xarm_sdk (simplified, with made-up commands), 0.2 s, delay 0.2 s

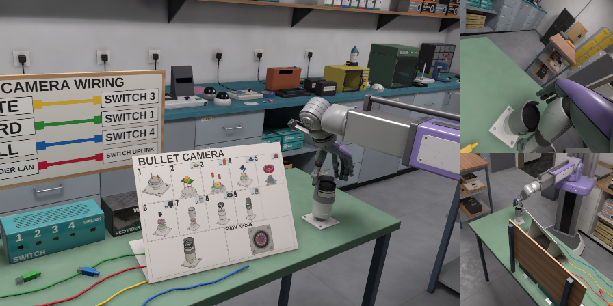R 621 -219 140, -1 4 -100, -34 -94 -3, 90, tips 15 -5 122, 21 100 120, 4 101 123, -12 99 120, -28 98 100. Base. Camera 300 890 604, 47 -81 -35, -85 -53 8
arm.set_servo_cartesian([621.2, -219.1, 139.8, -178.3, 1.3, -19.9])
arm.set_gripper_position(823)
arm.move_thumb(14.9, -5.0, 122.0)
arm.move_index(21.2, 99.7, 120.3)
arm.move_middle(4.1, 100.6, 122.9)
arm.move_ring(-12.4, 99.4, 119.8)
arm.move_little(-28.2, 98.4, 100.0)
base.move(0.0, 0.0, 0.0)

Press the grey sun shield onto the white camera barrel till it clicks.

arm.set_servo_cartesian([592.0, -207.8, 210.1, -178.9, 0.1, 2.7])
arm.set_gripper_position(850)
arm.move_thumb(15.0, -7.2, 121.9)
arm.move_index(21.2, 101.9, 119.6)
arm.move_middle(4.2, 102.6, 122.9)
arm.move_ring(-12.3, 102.2, 119.8)
arm.move_little(-28.2, 100.0, 99.3)
